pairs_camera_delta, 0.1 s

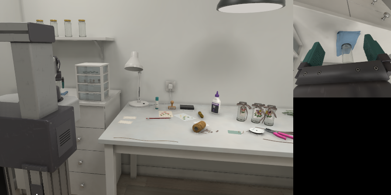R -640 -79 1450, -9 89 45, -94 7 -33, 94. Base. Camera 397, 1 -97 -25

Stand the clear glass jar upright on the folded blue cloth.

position x=+2 y=+2 z=-5 rotation rx=+0.5 ry=-0.1 rz=+0.3 | base forward=+0 left=+0 turn_left=+0.0
